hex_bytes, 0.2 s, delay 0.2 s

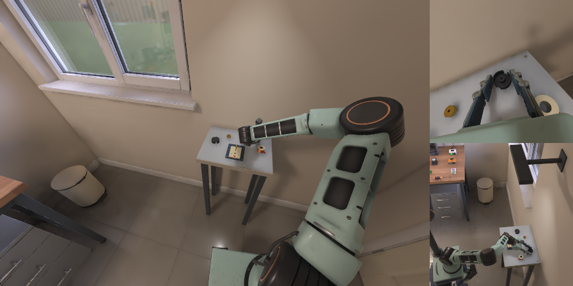R 228 559 656, 34 63 70, 90 0 -44, 47. Base. Camera 584, 0 68 73, 100 0 0

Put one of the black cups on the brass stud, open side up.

92B7E76D09317FA72CBB5800800800
